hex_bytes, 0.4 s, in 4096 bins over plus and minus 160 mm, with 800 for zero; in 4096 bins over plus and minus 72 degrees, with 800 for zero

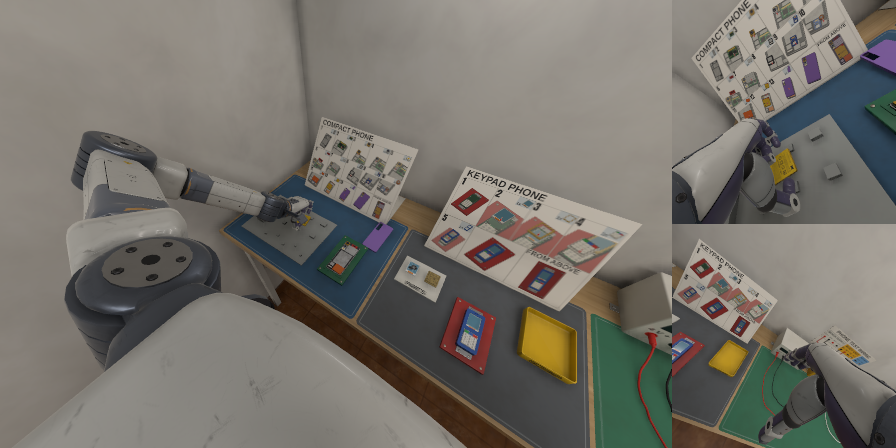R 553 273 -64, 0 100 0, 62 0 78, 96, tips 15 -12 123, 21 106 124, 4 106 125, -13 107 122, -28 104 102. L -120 645 560, 7 99 11, -47 13 -87, 31, tips 16 -15 107, 16 -79 108, 7 -43 74, -10 -40 66, -21 -39 60. Head 39 50. Camera 1539, 0 77 64, 100 0 0

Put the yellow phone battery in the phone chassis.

8008008008008008000008008008008008008008008008008008008008008008006FC76A8F581E8007F1AD3800800800800800800800800800800800800800800800800800
